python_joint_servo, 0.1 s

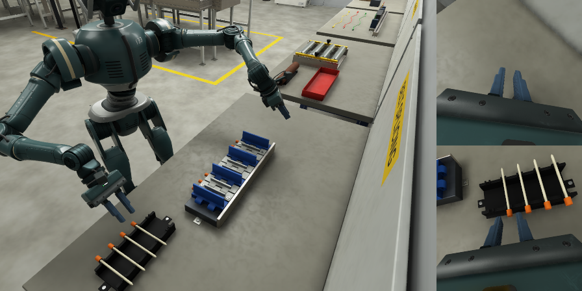R joints 41 57 -44 99 -126 56 18, 579 -310 64, 63 17 -76, 27 -96 0, 27. L joints 98 43 -106 76 -120 74 85, 643 374 149, 44 43 -79, 70 -71 1, 18. Torso joints 403. Base. Camera 1109 -450 707, -56 54 -62, 69 73 1
right.servo_j([0.714, 0.989, -0.761, 1.720, -2.192, 0.982, 0.307])
right.gripper.move(0.027)
left.servo_j([1.709, 0.750, -1.847, 1.335, -2.096, 1.300, 1.487])
left.gripper.move(0.018)
torso.move(0.403)
base.move(0.000, 0.000, 0.000)

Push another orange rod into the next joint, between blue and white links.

right.servo_j([0.705, 0.957, -0.773, 1.679, -2.222, 0.957, 0.308])
